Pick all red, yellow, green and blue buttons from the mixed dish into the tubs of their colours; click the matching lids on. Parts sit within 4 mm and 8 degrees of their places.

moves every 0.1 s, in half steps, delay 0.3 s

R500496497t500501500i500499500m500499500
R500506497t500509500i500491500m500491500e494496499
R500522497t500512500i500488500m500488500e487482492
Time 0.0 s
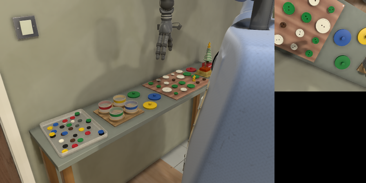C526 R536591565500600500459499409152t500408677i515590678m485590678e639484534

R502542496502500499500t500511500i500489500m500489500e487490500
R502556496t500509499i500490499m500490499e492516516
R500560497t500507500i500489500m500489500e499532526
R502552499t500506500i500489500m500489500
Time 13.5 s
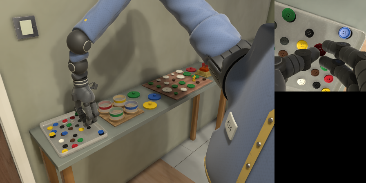C526 R439637460500600501579501438000t500488675i515512677m485509677e510483511

R528478581t500502499
R532484593i500498499
R532490601m500499499
R534494602
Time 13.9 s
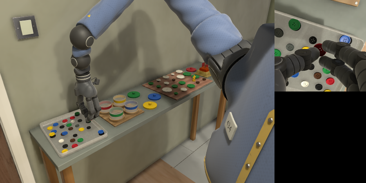C526 R441633468499600500579501438000t500488675i515512677m485509677e518483515

R534496599502498499500
R531500589e549512523
R525504574502500499500e536510515
R517510550
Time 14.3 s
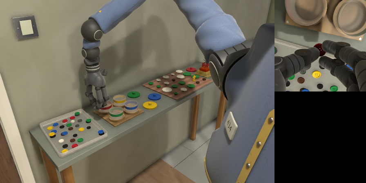C526 R448631491499600499579500439000t500487676i515512677m485509677e538488526

R510514527
R506508511
hold
hold
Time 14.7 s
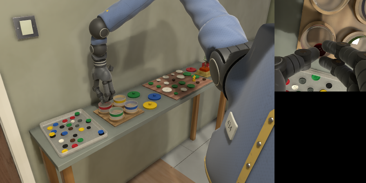C526 R452633505500600499579500439000t500487675i515512677m485509677e544490529

hold
R498508501
R495516504
Rt500499500i500501500m500502500
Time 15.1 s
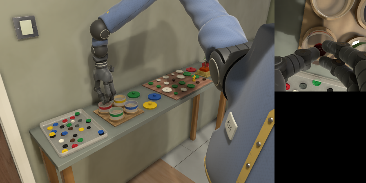C526 R453634506500600500579500439000t500487675i515512677m485509677e544490529

Rt500496501i500504501m500506501
R502492496t500493501i500506501m500509501
Ri500506501m500508501
hold
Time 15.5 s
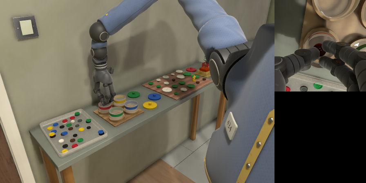C526 R452636507500600500579500439001t500487675i515512677m485509677e542491529

hold
Rt500499500
Rm500501500
R501490494
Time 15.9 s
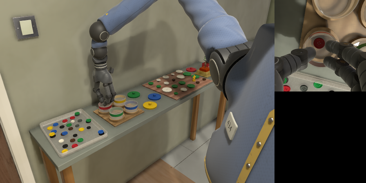C526 R452636506500600500579500439015t500481676i515518678m485518678e542491529

R498478487
R492470469
R484470442
R478480419
R471490404
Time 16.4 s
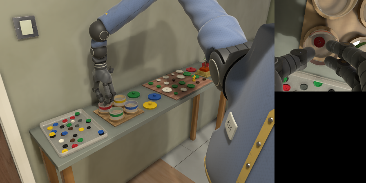C526 R451634505500600500579500439016t500480676i515519678m485519678e542489528

R469496398
R470498395
R470500395
R468504394
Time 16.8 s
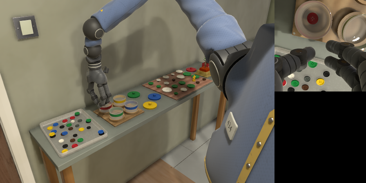C526 R447630491500600501579500439016t500480676i515519678m485519678e534486524

R468510394
R468516397
R472524409
R477530425
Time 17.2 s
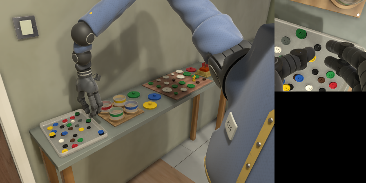C526 R439632466500600501579500439016t500480676i515519678m485519678e513482512

R486532448497498502500e453540497
R493530473e473552520
R498522491e487538520
Re494518509
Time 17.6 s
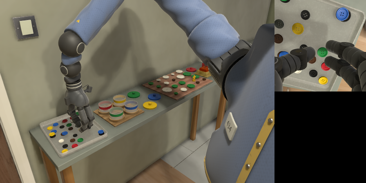C526 R433638448501600501579500439016t500480676i515519678m485519678e498484504

R502498496
hold
hold
hold
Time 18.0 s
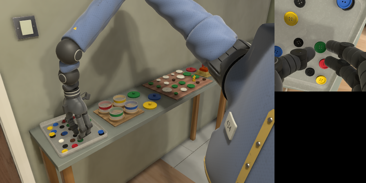C526 R433642446500600500580500440016t500480676i515519678m485519678e497489506

hold
R500498500
hold
hold
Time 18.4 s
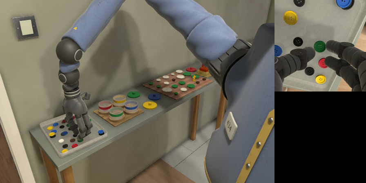C526 R433642446500600500580500440016t500480676i515519678m485519678e497489506

hold
R506512498
R506526498t500504500i500495500m500496500
R505526496t500505500m500495500
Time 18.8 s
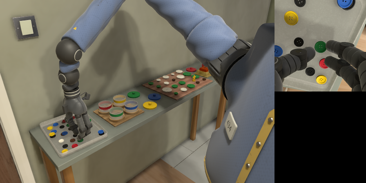C526 R432642446500600500580500440016t500480676i515519678m485519678e497489506

R502516499i500494500m500495500
Rt500505500i500494500m500495500
Rt500504500i500494500m500495500
Rt500504500i500494500m500495500
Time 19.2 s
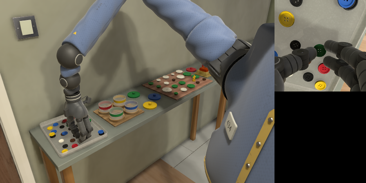C526 R433647446500600500580500440009t500483676i515515678m485515678e494491506

R503498498t500505500i500498500m500499500
R503488498t500505500i500499499
R504474499t500500499i500497499m500498499
R508452504t500502498i500495498m500495498
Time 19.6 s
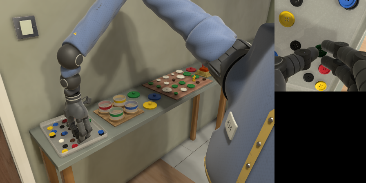C526 R433647446499600500580500440002t500487677i515510679m485512679e494491506

R512438509t500505497i500492497m500493497
R509454506t500508497i500492497m500493497
R504480502t500508497
hold
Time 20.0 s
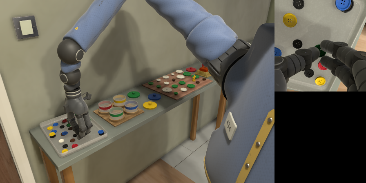C526 R434639447500600499580500440000t500487676i515509678m485511678e500487507

hold
hold
hold
R503496498
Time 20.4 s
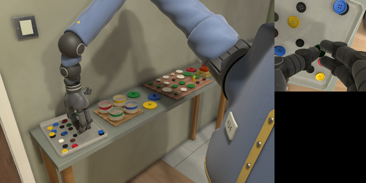C526 R434637448500600500580500440000t500487677i515508678m485510678e501486508

R502496496
R502496496
hold
hold
R513484510
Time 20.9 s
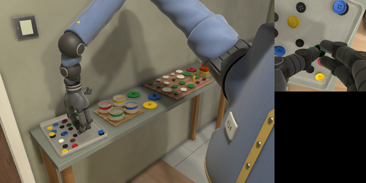C526 R434637448500600500580500440000t500487677i515508678m485510678e501486507

R523474525t500507497i500494497m500494498
R539472543m500495498
R551478559t500506498i500495498
R560484570
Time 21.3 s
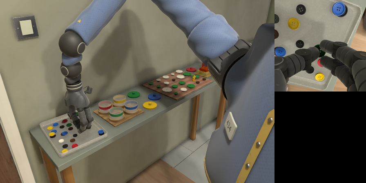C526 R436635449500600500580500440000t500487677i515508678m485510678e503486508

R564490572502498499500
R564494572
R561494572
R560496570
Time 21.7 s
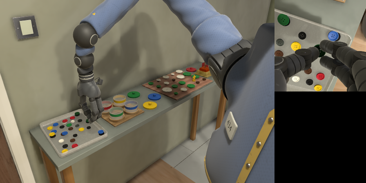C526 R446631462499600499580500440000t500487677i515508678m485510678e519487519

R557498567502498499500t500505497e582528536
R553502561e569514523
R548504554
R535508541m500496499
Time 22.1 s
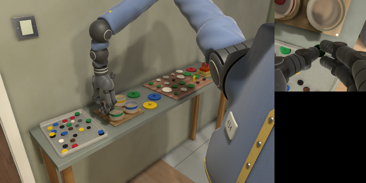C526 R458631477499600499580500440000t500487677i515508678m485510678e538494530

R523512525
R513510510
hold
hold
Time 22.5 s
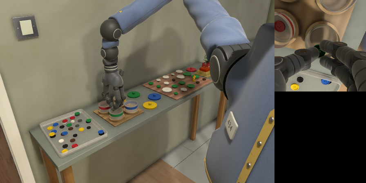C526 R467633487499600499581500441000t500487676i515508678m485510678e552497535

hold
R502506499
R503514500t500505498i500496498
Rt500503499i500499499m500499499
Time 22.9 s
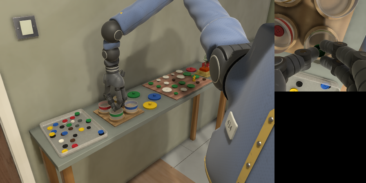C526 R468634488500600499581500441000t500487676i515508678m485510678e553498535

Rt500497500i500506500m500505500
Rt500494500i500510500m500508500
Rt500493500i500510500m500508500
hold
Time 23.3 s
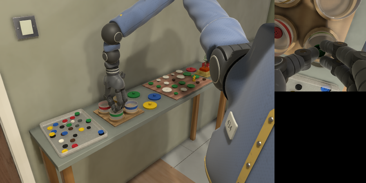C526 R468636489500600499581500441000t500487676i515508678m485510678e552500536

hold
hold
hold
R495484494
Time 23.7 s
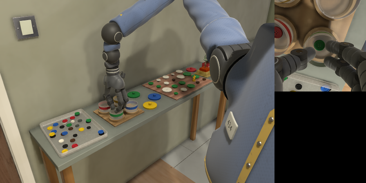C526 R468636489500600500581500441016t500480676i515518678m485518678e552499536

R483472488
R462468476
R442476466
R430486460500498500500
R429492458
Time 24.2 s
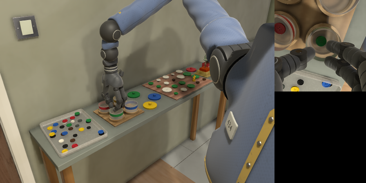C526 R465633487500600500581500441016t500480676i515519678m485518678e551498535

R427496455
R421498451
R413500450
R409502448
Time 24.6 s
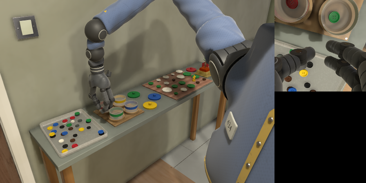C526 R449631478501600500581500442016t500480676i515519678m485518678e531491526

R408508446500498503500
R411514447
R416520450
R430528460
